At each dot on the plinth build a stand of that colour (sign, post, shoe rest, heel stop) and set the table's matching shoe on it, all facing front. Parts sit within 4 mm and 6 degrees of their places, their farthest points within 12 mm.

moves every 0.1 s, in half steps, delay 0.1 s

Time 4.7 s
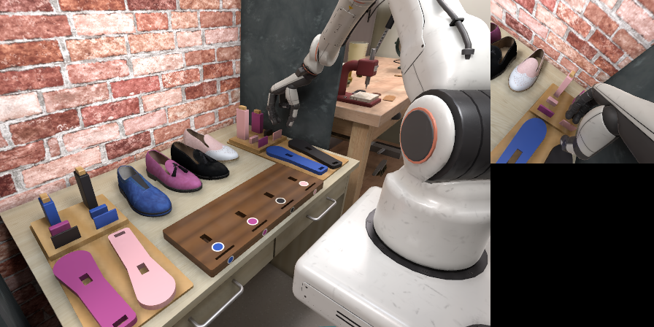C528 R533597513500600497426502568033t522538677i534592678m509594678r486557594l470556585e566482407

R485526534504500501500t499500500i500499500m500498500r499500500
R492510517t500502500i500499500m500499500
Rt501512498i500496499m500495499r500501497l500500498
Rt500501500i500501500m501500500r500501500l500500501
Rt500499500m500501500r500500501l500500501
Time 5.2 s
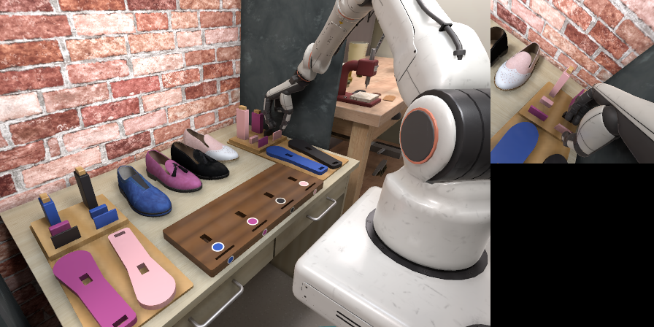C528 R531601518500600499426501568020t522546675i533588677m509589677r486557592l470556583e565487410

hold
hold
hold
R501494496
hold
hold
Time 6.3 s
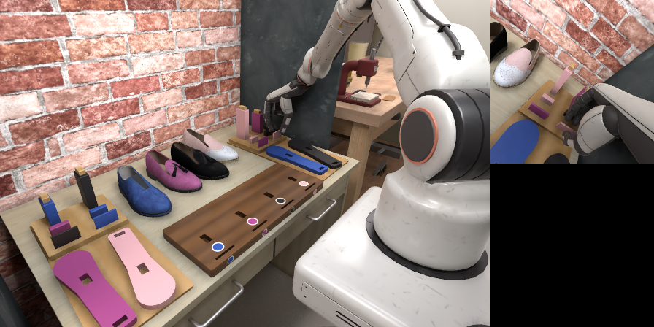C528 R531606519499600499426500568019t522546676i534586678m509587678r486557594l469556585e565489412

R500512498i500495500m500495500
Rt500503501i500495500m500495500
Rt499503500i500495500m500495500
Rt499504500i500495500m500495500
Rt500505500i500494500m500495500
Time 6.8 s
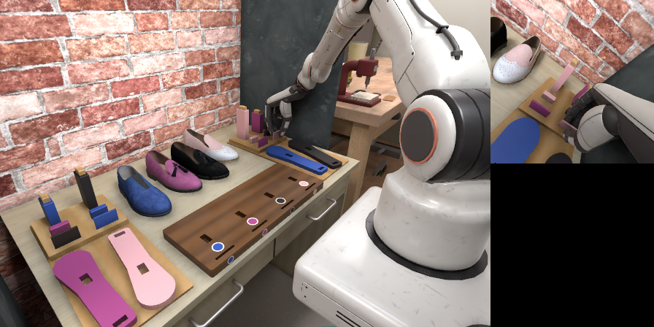C528 R531608519499600500426500568007t521550676i534578678m509579678r486557594l469556585e565490413

Rt500504500i500495500m500495500
Rt500504500i500498500m500496500
Rt500504499i499497499m500499499
Rt501512496i498494497m500496497r500501497l501500497
Rt502519493i497490496m500493495r500500496l501501496
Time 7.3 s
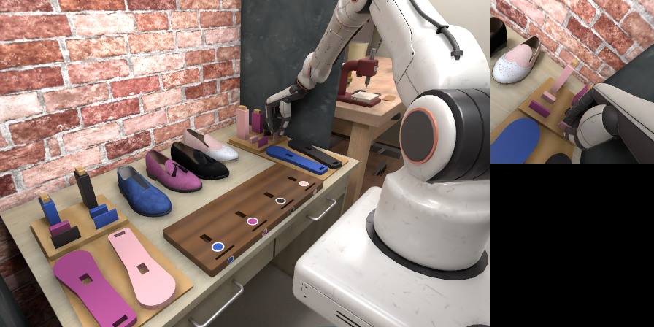C528 R531608519499600500426500568001t521553677i534575678m509576678r486557593l469556584e565490412

Rt502519493m499491496r500500496
Ri498489496m499491496r500500496l501501496
R501494496i498488496r500500496
R501480496r500501496l501501497
R501464496498506500500r500501496l500501497
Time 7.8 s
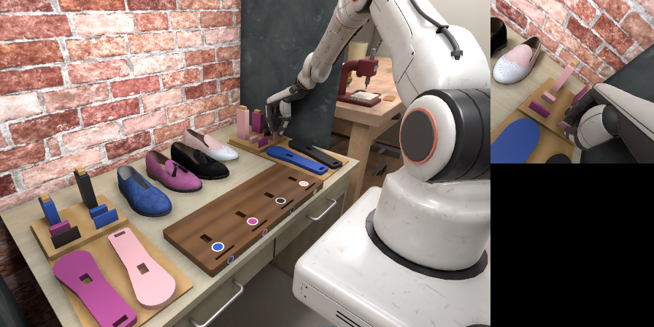C528 R531607519499600500426500568000t521554676i534575679m509575677r486557586l470557578e565489412

R504464489495522497500
R507476477491540494500i497490496r500501496l500501497
R512480464489546494500
R516482452487546493500t502519494r500501497l500501497
R519484447485544493500r499502498
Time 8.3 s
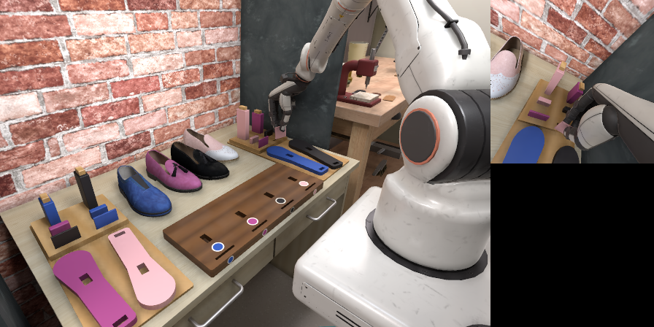C528 R534600511501600491453509588000t521554676i534574678m509575678r486559581l469559574e563479404

R520488445483544492500
R520490445485546495500
R519492447486548497500
R521492449486552499500
R521494451486556499500
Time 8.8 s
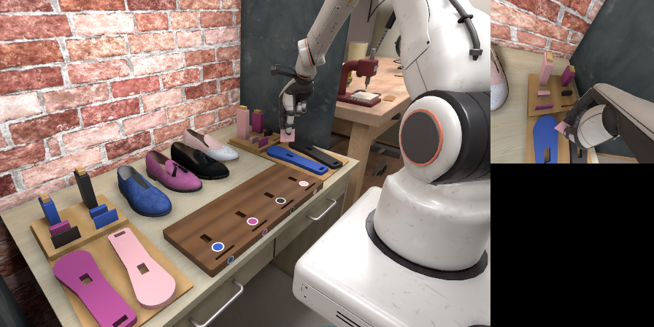C528 R539598497495597478497522597000t521554676i534574678m509576678r485560580l469559573e562470395

R519494449488558499500
R517494448491560502500
R519496447491564502500
R520498445491566502500
R517498440493568503500
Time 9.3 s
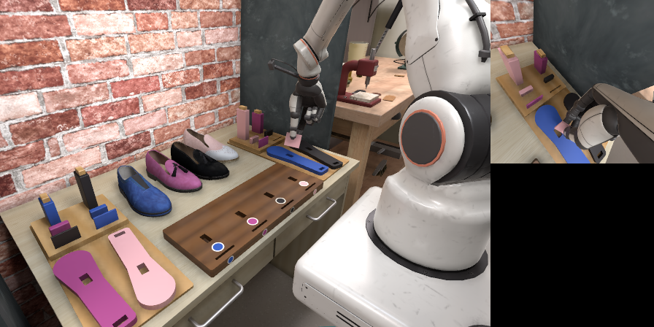C528 R544597483477595478550530581000t521554676i534574678m509576678r485560580l469559573e561464387

R516498436496568501500
R515500432496570499500
R513502427498570500500
R513502421498572500500
R512504415498572498500
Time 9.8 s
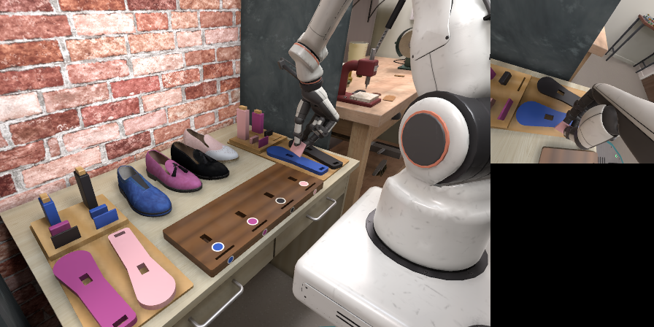C528 R547597466466594497589533533000t521554676i534574678m509576678r485560580l469559573e560458377

R507506408497572497500
R506508403497572497500
R506510403498572498500
R505512401498572500500
R503512407498568502500
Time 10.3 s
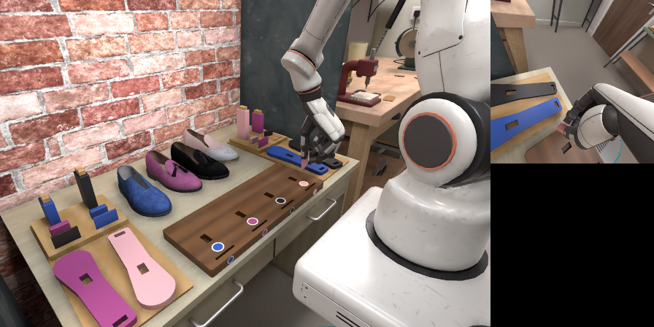C528 R549600442474594520590532469000t521554676i534574678m509576678r485560580l469559573e559454368

R502512415500562502500
R500510431500550502500
R500508451499536504500
R501504476497518503500
R502502490498506502500
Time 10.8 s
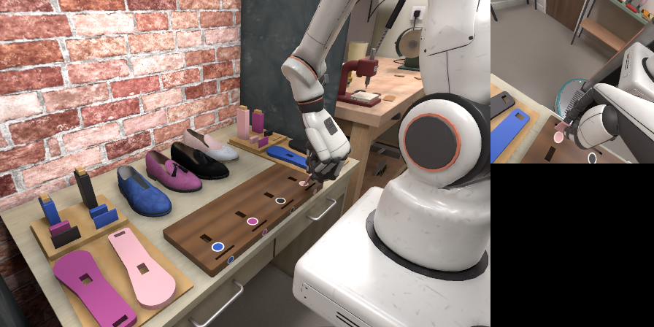C528 R549602427482593531570534437000t521554676i534574678m509576678r485560580l469559573e560453363

hold
hold
R500498500
hold
R500500500498502500500t503519494r500501499
R502504500498504498500
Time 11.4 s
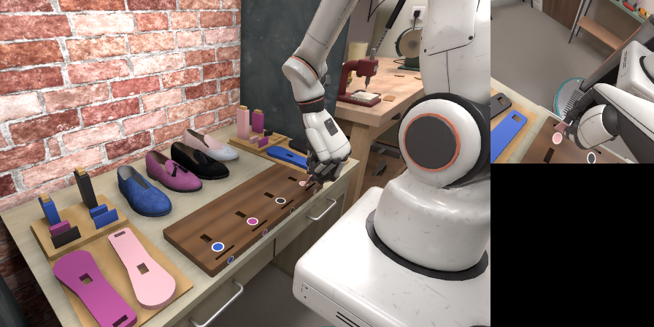C528 R549602426482594530569534436000t521554676i534574678m509576678r485560580l469559573e559453364

R503506503498506498500
R503508503498506498500
R504508501498506498500
R505506497
R505504495498500498500
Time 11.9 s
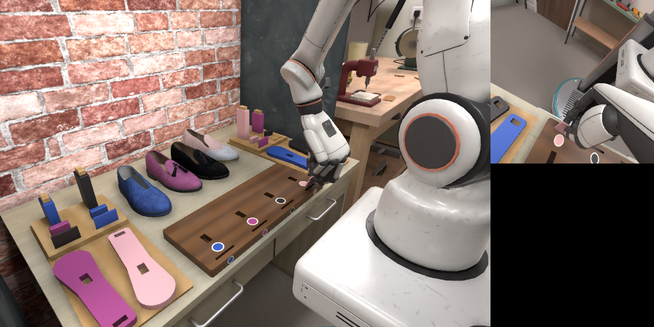C528 R550604427486595529566531432000t521555677i534574678m509576678r486561580l469559573e558454367

R505504495498500498500
R498502500495500495500
R491500504486500487500
R486498507482500480500
R486500509482500480500
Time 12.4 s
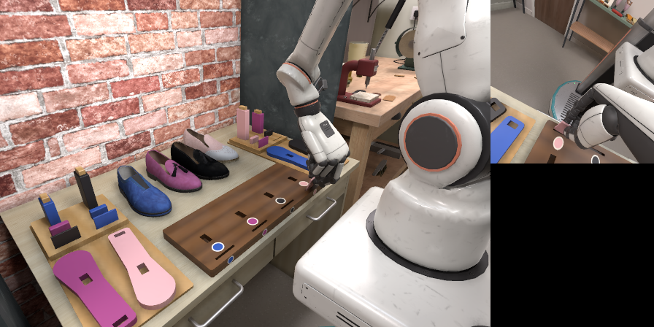C528 R550605427493597522568521430000t521555676i534574678m509576678r486561580l469559573e554457373

R488502510483500482500
R490504508485500485500
R492506509484500488500
R496508509485500493500
R500510508488500499500
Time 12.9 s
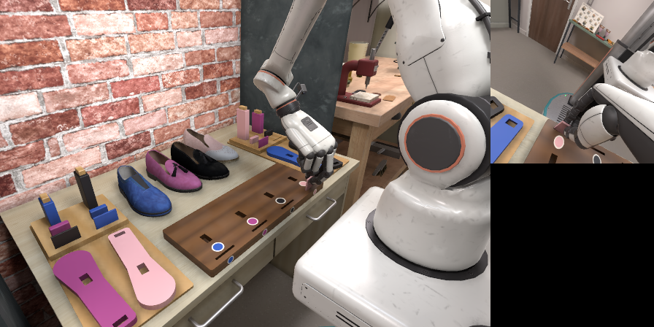C528 R548605428507600507570500428000t521555677i534574678m509576678r486561580l469559572e546466385

R503510507489500504500
R505508505491500504500
R505506503495498505500
R502504500
hold
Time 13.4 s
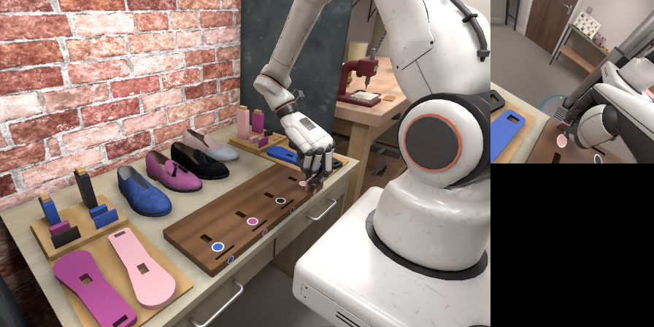C528 R548608430504600498570496429000t521555676i534575678m509576678r486561580l469559572e547468388

hold
Rt502511496i498494497m500494497
R502504500500500500500t500502500i500499500m500499500
R502506500t500499500i500501500m500501500
R500504498t500499500i500501500m500502500
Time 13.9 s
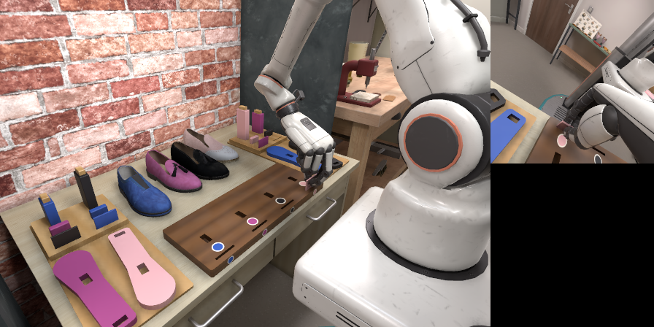C528 R548609430504600498570496429002t521553677i534576679m509576678r486561580l469559572e547469389

Rt500499500i500502500m500502500
Rt500498500i500503500m500503500
Rt500499500m500501500r500499502l500499502
R502486500500496500500t500495500i500508500m500506500r500500504l501498503
R502468500500490500500t500490500i500513500m500511500r500499505l500498504
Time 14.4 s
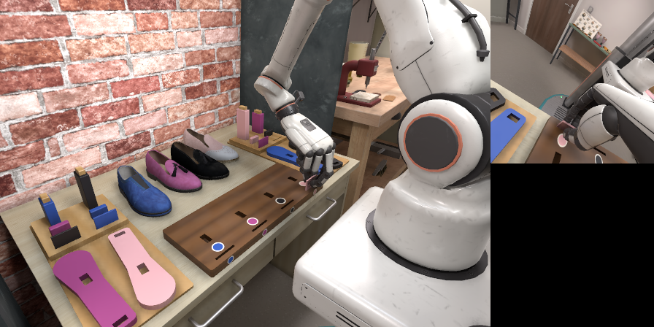C528 R548608430504600498571496430008t521550677i534580679m509580678r486560582l469558574e547468388

R498458508502472502500m500511500l502496505
R498460518503448505500r500496506l502496505
R497464532505436507500t501499500r500497506l502498504
R496468548506432509500
R493472562505430513500r500500503l500500502
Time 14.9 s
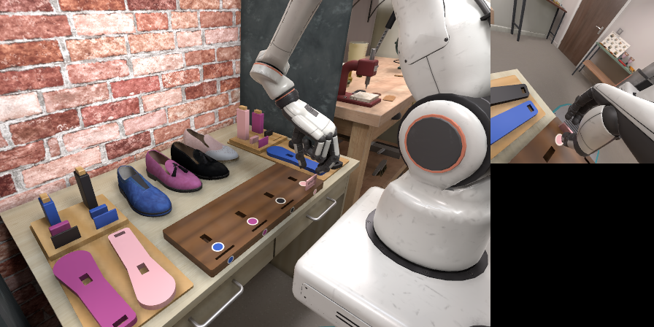C528 R547598437498600502595503470028t521542677i534591679m509591678r486556590l470554581e549460377

R491476570503432515500r500500503l500500502
R491480572501432515500
R489484571501432515500r500501502l500501501
R486488567499432512500l500501501
R484488564498432510500l500501501
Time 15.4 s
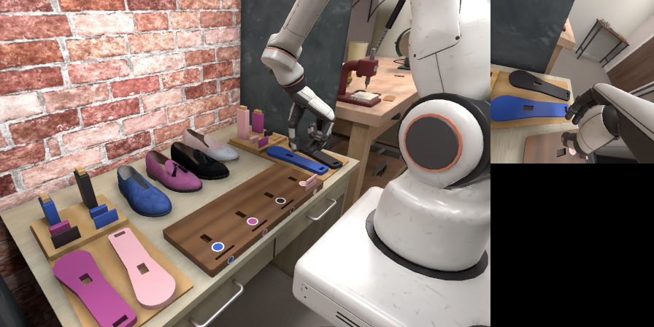C528 R544593456485599494593516534028t522542677i534591679m509591678r486557593l470555583e555457372

R483490560498432508500
R484494554501430506500
R483496550501432504500l501500501
R482496547499434504500
R480498547502434502500
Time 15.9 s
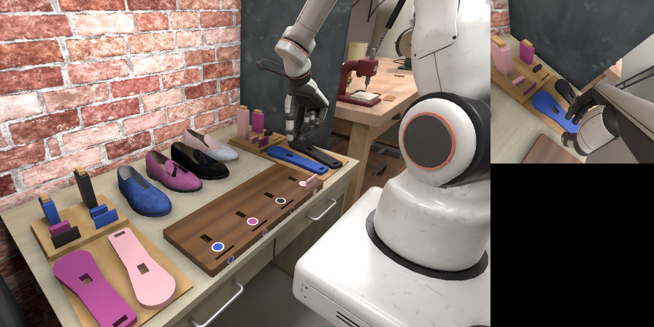C528 R539592470489598481552522582028t522542677i534591679m509591678r486557594l470555585e558457375

R481500543503438503500
R480502539503442503500
R480502537504444501500
R480504535504448501500
R481504533505452503500
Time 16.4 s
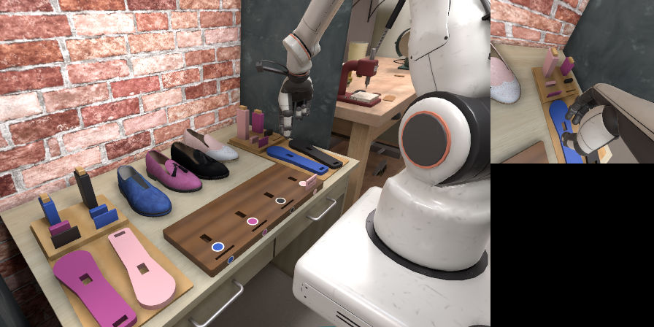C528 R534592480501598479500521598028t522542677i534591679m509591678r486557594l470555585e559461382

R481506531505456503500
R479506530505458503500
R479508530507460504500
R477510530509460506500
R475510531509462508500
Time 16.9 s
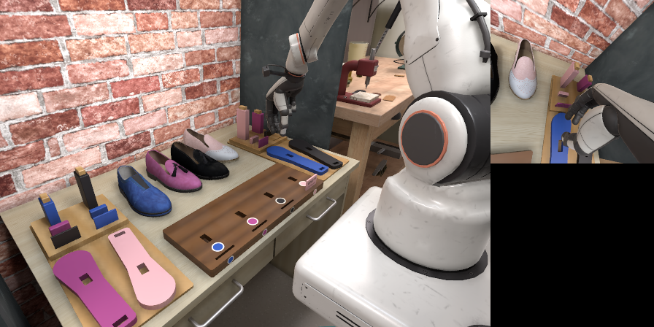C528 R528595489507599486460516590028t522542677i534591679m509591678r486557594l470555585e559466389

R473512533510464508500
R470516535512466511500
R468518536512466511500
R470516535510470510500
R476514528508476512500
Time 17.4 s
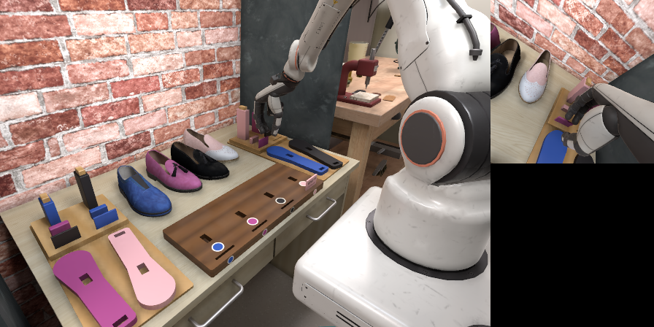C528 R519599500504600497432505573028t522542677i534592679m509591678r486557594l470555585e559473398

R485508515506486509500
R495502505
hold
hold
hold
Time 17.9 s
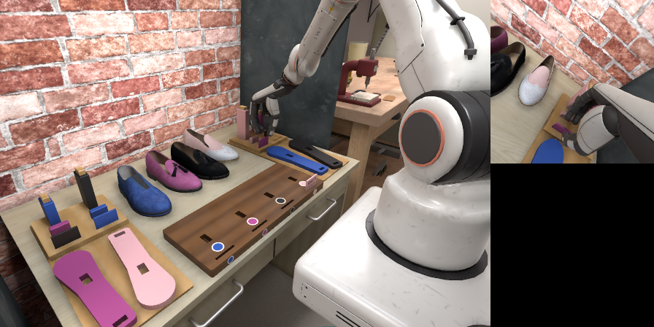C528 R517600502500600500427500568028t522542677i534592679m509591678r486557594l470555585e559476401

hold
hold
R500500498
hold
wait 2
R497516497500498500500t500505500i500494500m500495500
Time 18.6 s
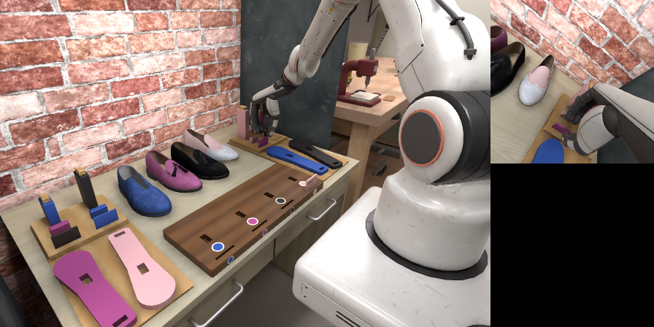C528 R517600502500600500427500568028t522542677i534592679m509591678r486557594l470555585e559476401

R495534497498498502500t500506500i500493500m500494500
R497538497t500506500i500493500m500494500
R500528498t500505500i500493500m500494500
R500514498t500505500i500493500m500494500
R500504498t500505499i500492499m500494499
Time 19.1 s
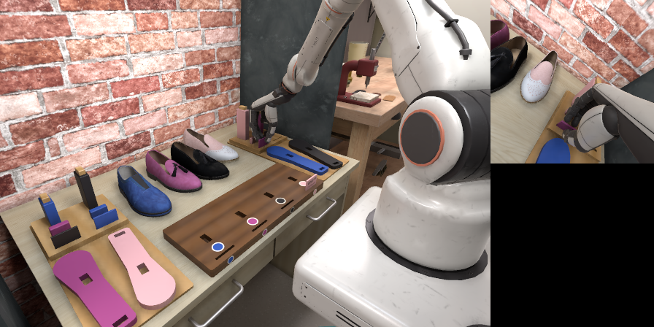C528 R516608502499600499426500568011t522550677i534582679m509583678r486557594l470555585e559480404

R500498498t499505499i499492499m500494499
Rt499505500m500495500
Rt500499500i499499499m500496500
Rt500503499i499497499m500499500
Rt501512496i499493498m499497498r500500497l500501497
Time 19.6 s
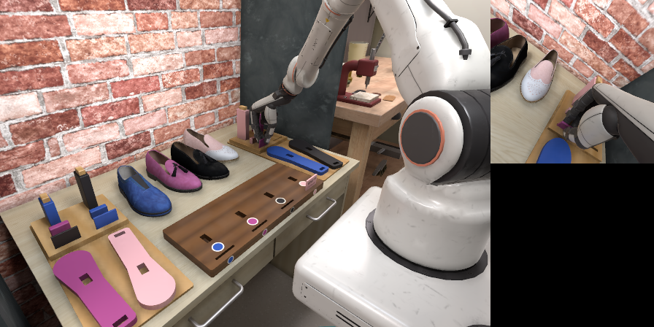C528 R516608502499600499426500568002t521552677i534576678m509576678r486557594l470555585e559480404

Rt502519493i498490497m499494496r500500496l501500496
Rt502520493i498490496m499493496r500500496l501501496
Rt502520493i497488496m499491496r500500496l501501496
Rr500500496l501501496
Rr500500496
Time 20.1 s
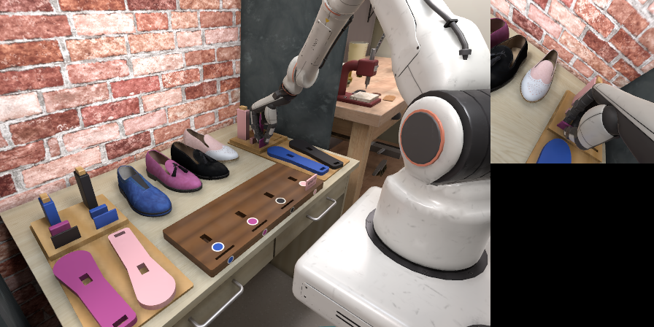C528 R516608502499600499427500568000t521554676i534575679m508576677r486557588l470556579e559480404

R500496498m500492496r500501496l500501497
R500482498r499501496l500501497
R501466496500504498500
R502464492499518496500r499501497l500501497
R501474486495532493500
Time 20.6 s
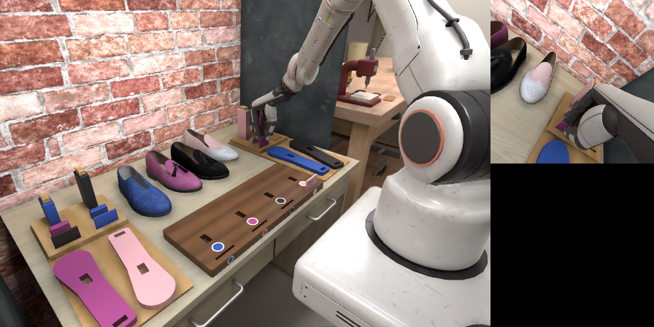C528 R517604502500600499429501570000t521554676i534574679m509575678r486558583l470558575e558477401

R503482478491536492500
R502484470491532492500r500502498l500501499
R506482460490530492500
R506482452488528491500
R507484446485530493500
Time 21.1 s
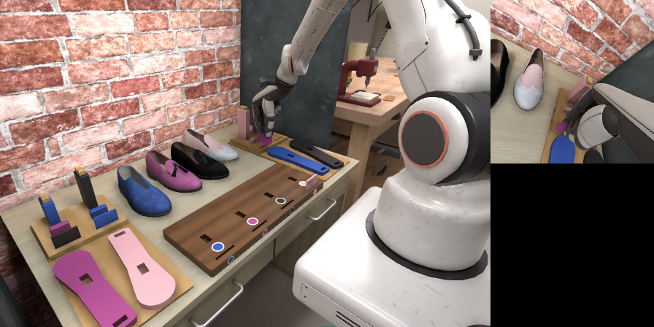C528 R518600494504599489454511588000t521554676i534574679m509576678r486560580l469559572e556469393

R507486440485532493500
R507488436485538493500
R507488436487542495500
R508488434487548495500
R506490432489552496500
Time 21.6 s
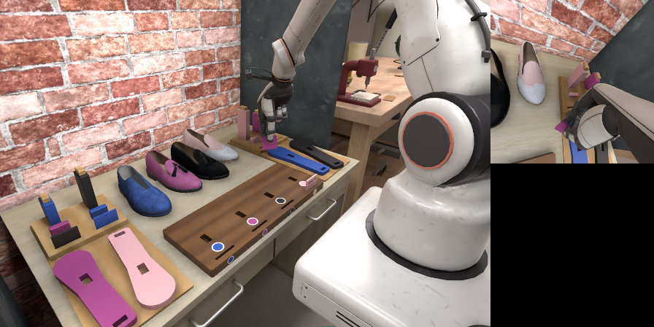C528 R520596477501597476488524596000t521554676i534574679m509576678r486560580l469559572e554462383

R505492429489556496500
R502492423491562496500
R501494420493566496500
R499496416493568496500
R498498412495568497500
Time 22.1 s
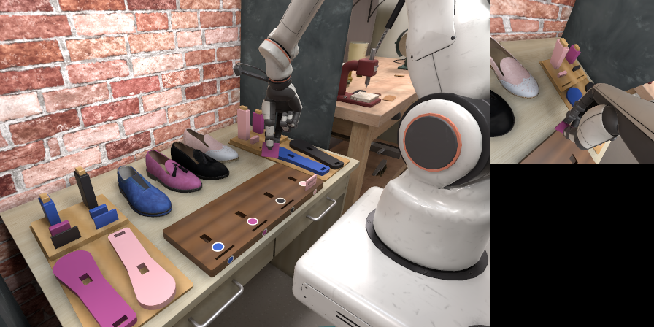C528 R520595457487595472543531585000t521554676i534574679m509576678r486560580l469559572e553457372

R497500407495568495500
R496502401495568495500
R493504396495570495500
R492506394495570495500
R489508396495570497500
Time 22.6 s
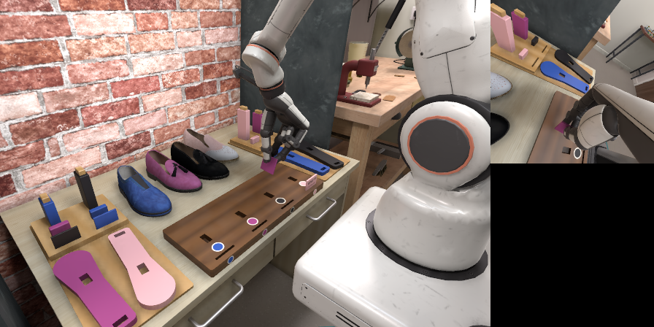C528 R518595432474595485587530540000t521554676i534574679m509576678r486560580l469559572e552454362

R488510393492570498500
R488514391492570500500
R488514393493570503500
R490514394495570505500
R491514400495568505500
